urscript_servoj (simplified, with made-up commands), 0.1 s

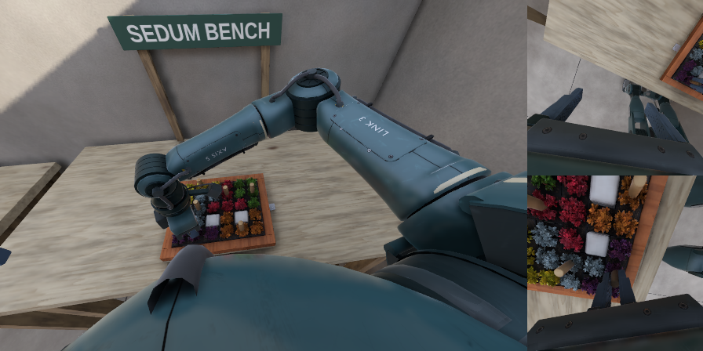R joints 93 0 -106 96 -88 73 -8, 356 78 922, -1 0 -100, -98 -21 1, 13. L joints 135 87 -115 127 104 -105 41, 310 361 1095, 0 0 -100, 0 -100 0, 110. Torso joints 430. Base. Head -20 48. Camera 103 -27 1356, 63 -23 -74, -34 -94 0
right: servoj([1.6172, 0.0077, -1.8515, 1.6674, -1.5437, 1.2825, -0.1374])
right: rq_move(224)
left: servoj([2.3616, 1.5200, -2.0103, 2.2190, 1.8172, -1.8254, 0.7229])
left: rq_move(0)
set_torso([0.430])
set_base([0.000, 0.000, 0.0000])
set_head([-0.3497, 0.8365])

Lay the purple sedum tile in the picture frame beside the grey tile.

right: servoj([1.6066, 0.0036, -1.8611, 1.6635, -1.5548, 1.2735, -0.1347])
right: rq_move(254)
left: servoj([2.3609, 1.5196, -2.0109, 2.2181, 1.8167, -1.8247, 0.7220])
set_head([-0.3484, 0.8367])
